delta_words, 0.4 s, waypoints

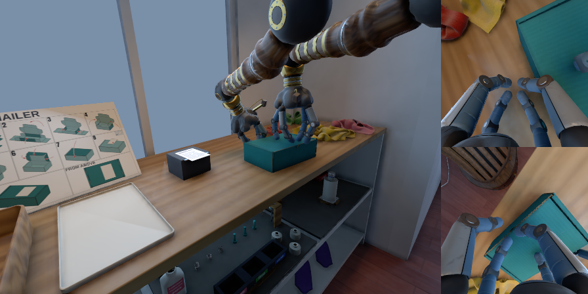R 257 202 707, 5 100 -8, -51 10 85, 114, tips 0 -48 179, 15 -2 177, 0 86 179, -19 -1 178. L 148 261 876, 47 84 28, 76 -21 -62, 24, tips 0 22 179, 22 0 179, 0 -21 179, -22 0 179. Base. Camera 305, -2 30 95, 100 6 0

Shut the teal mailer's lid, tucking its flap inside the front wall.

R down 14 tipaway 5 tipleft 3 open 2t500501500i504502502m500502500r500502500 L right 1 near 1 tipaway 0 open 1t500501500i500500500m500500500r500500500 B500500500
